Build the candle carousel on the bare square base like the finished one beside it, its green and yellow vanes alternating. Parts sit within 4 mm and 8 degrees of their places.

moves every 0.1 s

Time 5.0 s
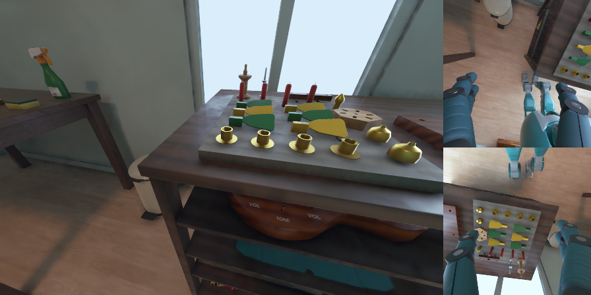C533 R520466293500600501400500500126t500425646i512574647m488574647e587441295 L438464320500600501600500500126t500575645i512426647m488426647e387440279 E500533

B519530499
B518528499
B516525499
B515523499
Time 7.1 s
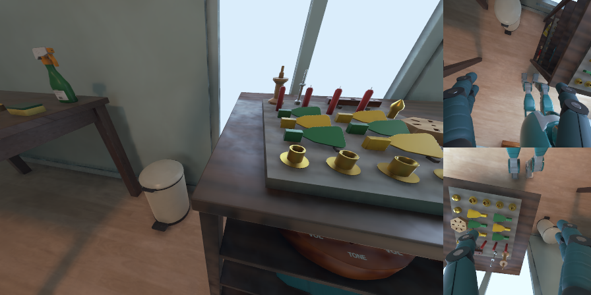C532 R520466294500600501400500498126t500425646i512574647m488574647e586442297 L437464320500600501600500501126t500575645i512426647m488426647e386440278 E499533

E435485
E406479
E392475
E398477
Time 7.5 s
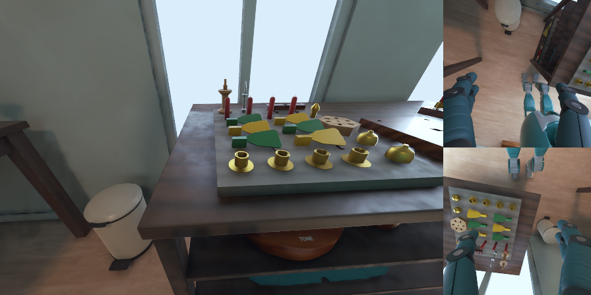C529 R500468297500600501404500471126t500425646i512574647m488574647e564443318 L414466299499600501596500529126t500575645i512426647m488426647e377442245 E480528

E425483
hold
hold
hold
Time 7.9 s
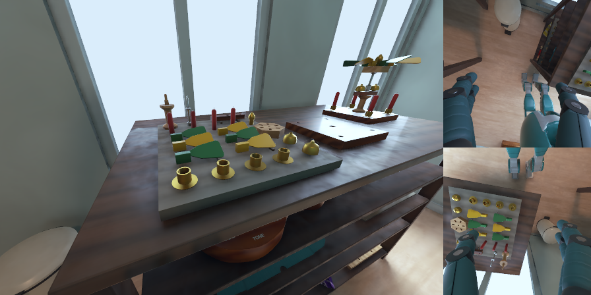C525 R481469295500600501417500444126t500425646i512574647m488574647e535445334 L398467271499600501583500556126t500575645i512426647m488426647e379443208 E465525

hold
hold
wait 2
R502493501500507500500t500508500i500492500m500492500e506488498
R504487503500515500500t500512500i500488500m500488500e515476497
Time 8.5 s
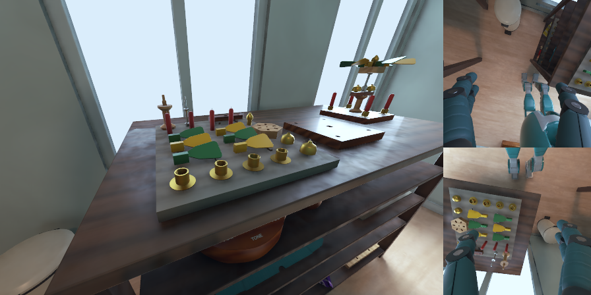C524 R480468295500600501416500446126t500426646i512572647m488572647e535443334 L397467270499600501582500557126t500575645i512426647m488426647e379443207 E465525

R506493504500526500500t500511500i500489500m500489500e526468494
R507506505500535500500t500509499i500490499m500490499e534465492
R507512505500539500500t500507500i500489500m500489500e530474493
R505513504500539501500t500506500i500489500m500489500e519488496
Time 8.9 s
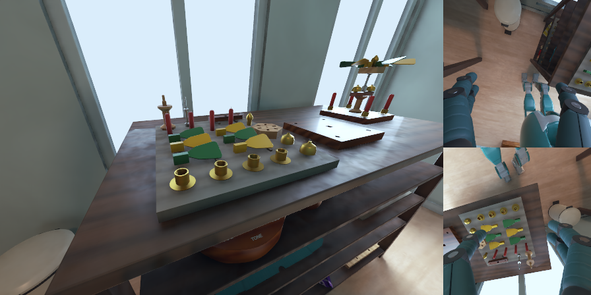C524 R483469297500600501400500490100t500440646i512557647m488557647e547430331 L398468270499600501582500557126t500575645i512426647m488426647e379444207 E465525

R503512503500538501500t500506500i500488500m500488500
R502513502500539500500t500507500i500489500m500489500
R502513501500539500500t500507500i500489500m500489500
R501514501500539500500t500508500i500488500m500488500
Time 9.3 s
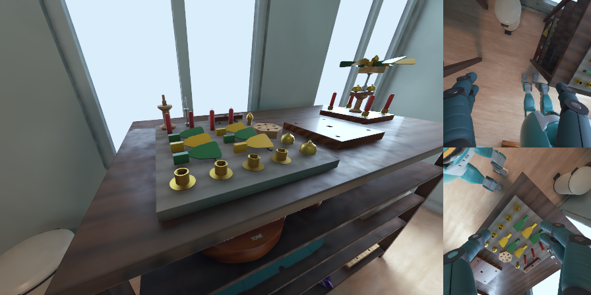C524 R484475298500600501412500547080t500447646i512544647m488544647e550429331 L397467270499600501582500557126t500575645i512426647m488426647e379443207 E465525

R501515501500539500500t500508500i500488500m500488500
R501515501500538500500t500509500i500488500m500488500e506497499
R501518500500534500500t500509500i500488500m500488500e503500500
R501522500500528500500t500509500i500490500m500490500e500509504
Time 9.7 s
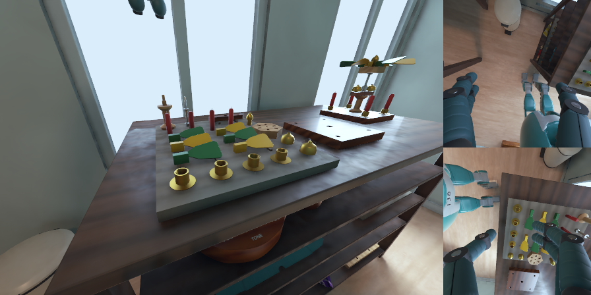C524 R485482299500600501449500586057t500457646i512531647m488531647e552429331 L397467270499600501582500557126t500575645i512426647m488426647e379443207 E465525

R500534501500516500500t500511500i500494500m500494500e499515507
R500546501t500512500i500496500m500496500e497519508
R500553500t500512500e496523509
R500555500t500506498i500494498m500494498e495524509
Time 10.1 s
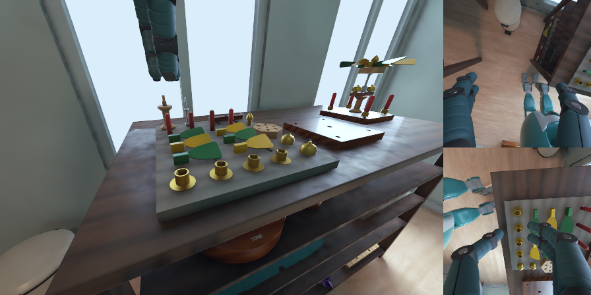C524 R485500299501600500462500593037t500470646i512524647m488524647e550437334 L398468270499600501582500557126t500575645i512426647m488426647e379444207 E465525

R500555500t500503500i500499500m500499500
R500551500500500501500t500503500
R501544499
R500530500t500502500
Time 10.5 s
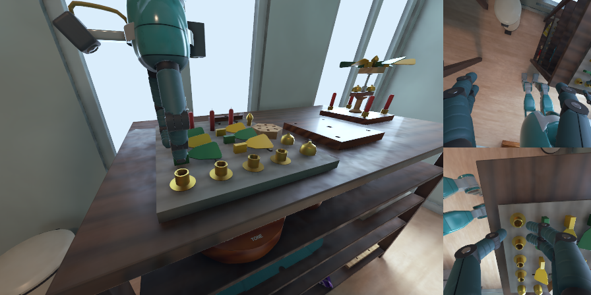C524 R485522299500600500462500593031t500474646i512523647m488523647e547448337 L397468270499600501582500557126t500575645i512426647m488426647e379444207 E465525

R499516500m500501500
hold
hold
hold
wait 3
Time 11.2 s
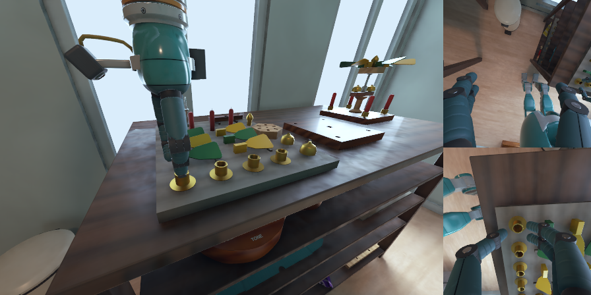C524 R485526299500600500462500592031t500475646i512523647m488524647e547451338 L398468270499600501582500557126t500575645i512426647m488426647e379443207 E465525

R501508500t500505500i500495500m500495500
R502516500
R502517500t500505500i500494500m500495500
R500512500t500505500i500494500m500495500
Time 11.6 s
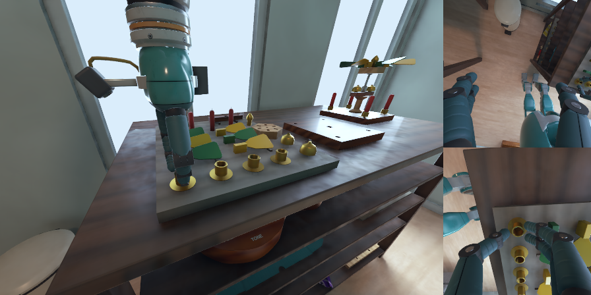C524 R485531299500600500462500592022t500480645i512519647m488520647e546454338 L398468270499600501582500557126t500575645i512426647m488426647e379443207 E465525

R500507500t500505500i500494500m500495500
Rt500505500i500494500m500495500
Rt500505500i500494500m500495500
Rt500499500i500499500m500497500
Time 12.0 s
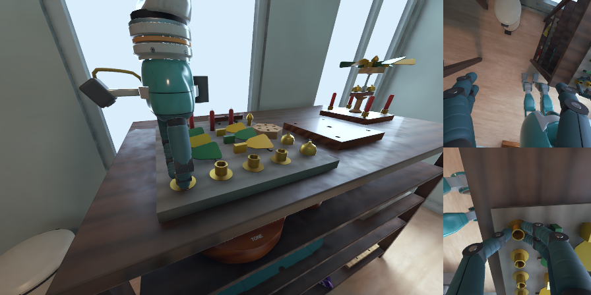C524 R485533299500600500462500592014t500483646i512514647m488515647e546455338 L398468270499600501582500557126t500575645i512426647m488426647e379443207 E465525

Rt500505498i500495498m500496498
Rt500511495i500492496m500493497
Rt500515494i500489496m500491496
Ri500490496
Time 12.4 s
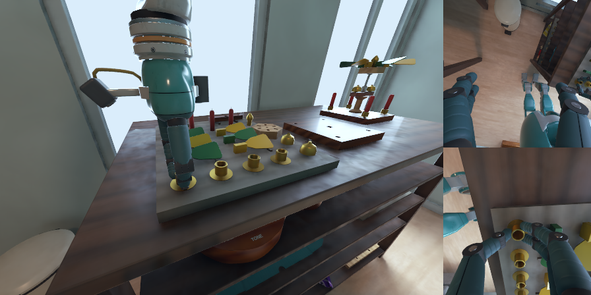C524 R485533299500600500462500592012t500484645i512513647m488514647e546455338 L398468270499600501582500557126t500575645i512426647m488426647e379443207 E465525

Rm500491496
hold
R500499500
R500492500
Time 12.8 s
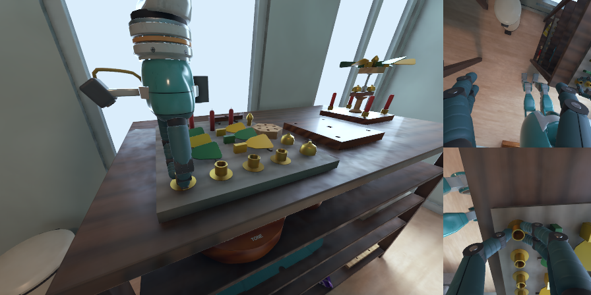C524 R485533299500600500462500592012t500485645i512513647m488514646e546455338 L398468270499600501582500557126t500575645i512426647m488426647e379443207 E465525

R502483501
R511474506e518481498
R523469511e533478496
R536474517e550482494
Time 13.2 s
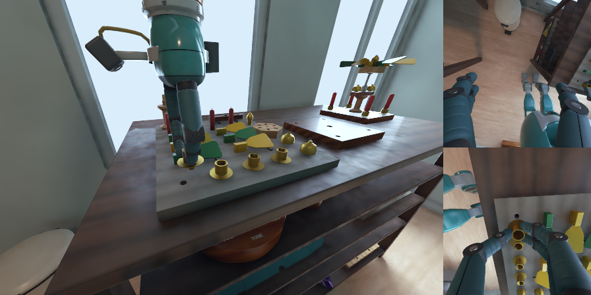C524 R490523301500600500462500593012t500485645i512513647m488514646e554448337 L397467270499600501582500557126t500575645i512426647m488426647e379443207 E465525

R545483521
R549492523
R550495524
R550497524
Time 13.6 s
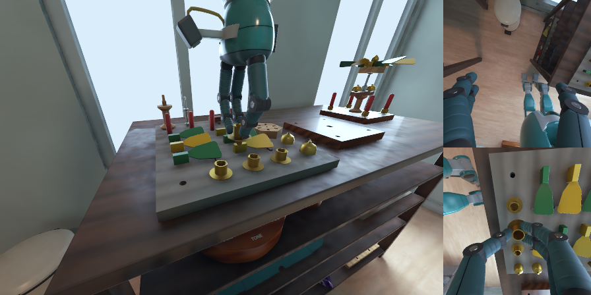C524 R511518311500600500462500592012t500485645i512513647m488514646e582445330 L397467270499600501582500557126t500575645i512426647m488426647e379443207 E465525

R550497524
R550497524
R550497524
R550497524
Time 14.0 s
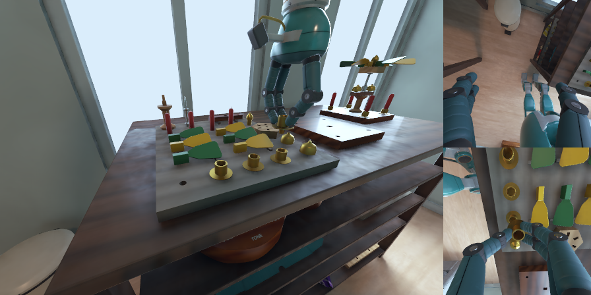C524 R533517321500600500462500593012t500485645i512513647m488514646e606443314 L397467270499600501582500557126t500575645i512426647m488426647e379443207 E465525

R549497524500500500500
R549497524e529499461
R550497524
R550497524
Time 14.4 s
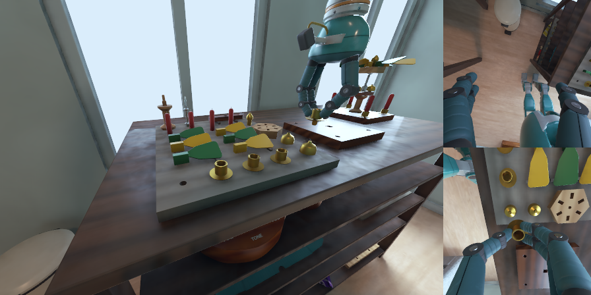C524 R554515332499600500462500593012t500485645i512513647m488514646e619442297 L397467270499600501582500557126t500575645i512426647m488426647e379443207 E465525

R550498524
R549497524e511501477
R549497525e508502482
R550497525e506501486
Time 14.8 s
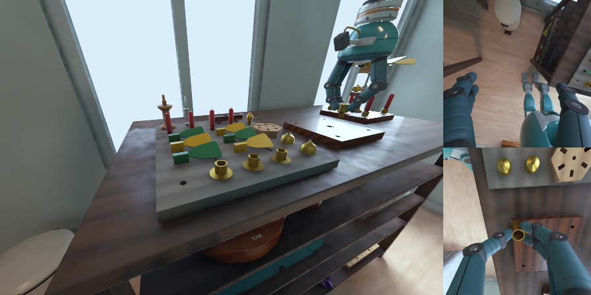C524 R576514343500600500462500593012t500485645i512513647m488514646e624442286 L397467270499600501582500557126t500575645i512426647m488426647e379443207 E465525

R550497524500500500500e504500491
R549497524e502500495
R549499524e500501500
R549502524e499502504
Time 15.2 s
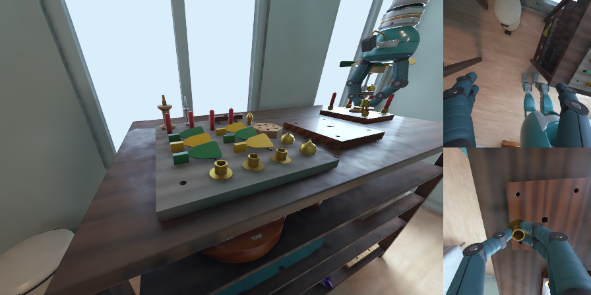C524 R598513353499600499462500593012t500485645i512513647m488514646e625442284 L397468270499600501582500557126t500575645i512426647m488426647e379444207 E465525

R546505523
R533512517
R518517509501500499500
R506512504
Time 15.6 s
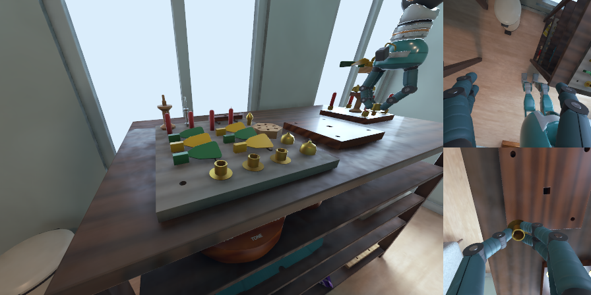C524 R613518360500600500462500593012t500485645i512513647m488514646e624443288 L397467270499600501582500557126t500575645i512426647m488426647e379443207 E465525

hold
hold
R500500499
hold
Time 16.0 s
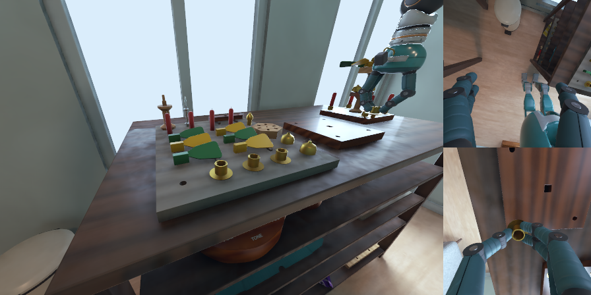C524 R613519360500600500462500593012t500485645i512513647m488514646e624443288 L397467270499600501582500557126t500575645i512426647m488426647e379443207 E465525

hold
hold
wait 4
R502507500501500500500
R503514499
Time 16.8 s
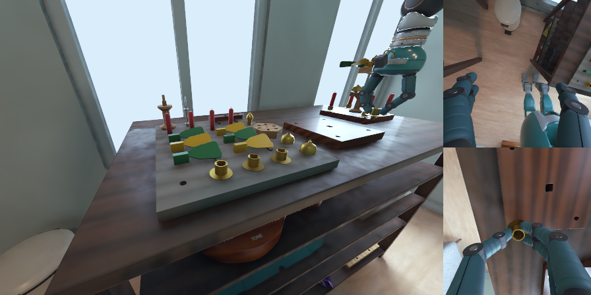C524 R614521360500600501462499593012t500485645i512513647m488514646e624443288 L397467270499600501582500557126t500575645i512426647m488426647e379443207 E465525

R502517499501500500500
R501516499
R500511500
R500507500
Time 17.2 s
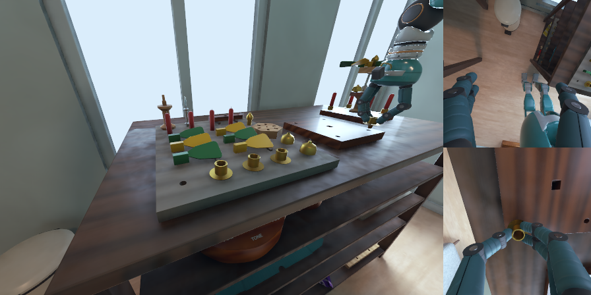C524 R614527360500600502462498593012t500485645i512513647m488514646e624443289 L397467270499600501582500557126t500575645i512426647m488426647e379443207 E465525

R500505500
R500504500
R500504501
R500505500
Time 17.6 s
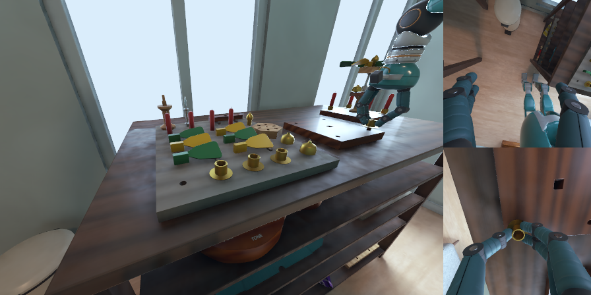C524 R614529360500600502462499593011t500485645i512513647m488514646e623443290 L397467270499600501582500557126t500575645i512426647m488426647e379443207 E465525

hold
hold
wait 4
R500502500t500506498i500495498m500496499
R500504500t500499500i500499500m500499500
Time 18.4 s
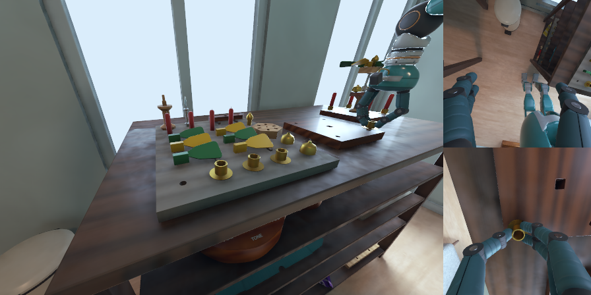C524 R614530360500600502462498593012t500485645i512513647m488514646e623443290 L397467270499600501582500557126t500575645i512426647m488426647e379443207 E465525

R500504500t500498500i500502500m500502500
Rt500497500i500503500m500503500
Rt500497500i500504500m500504500
R500500500t500494500i500508500m500506500
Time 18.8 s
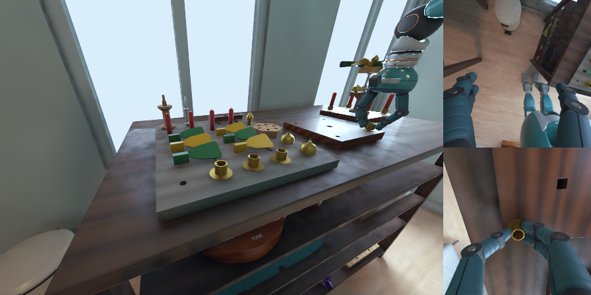C524 R614531360500600502462498593018t500481646i512516647m488517647e623443290 L397467270499600501582500557126t500575645i512426647m488426647e379443207 E465525

Rt500496500
Ri500505500
R500499500t500498500i500503500m500503500
R499491500t500498500
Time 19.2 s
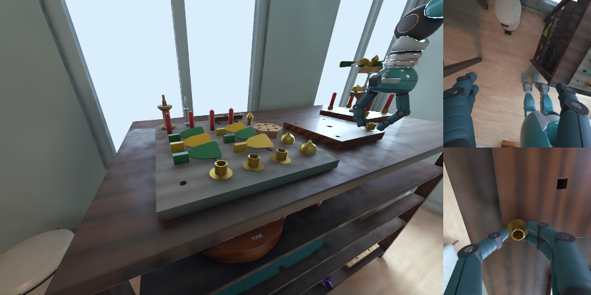C524 R614531360500600502462499593028t500477646i512522647m488522647e623443290 L397467270499600501582500557126t500575645i512426647m488426647e379443207 E465525

R496482498m500502500e504501491
R482480490e506501486
R465482483
R457488479
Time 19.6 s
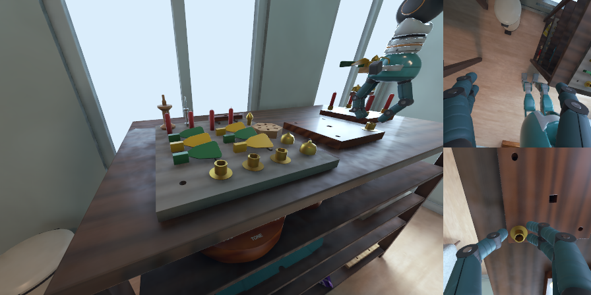C524 R606523356500600502462498593031t500476646i512523647m488523647e625443285 L397467270499600501582500557126t500575645i512426647m488426647e379443207 E465525

R454494478
R453497477
R453499477499500500500e499501503
R453499477e498502508
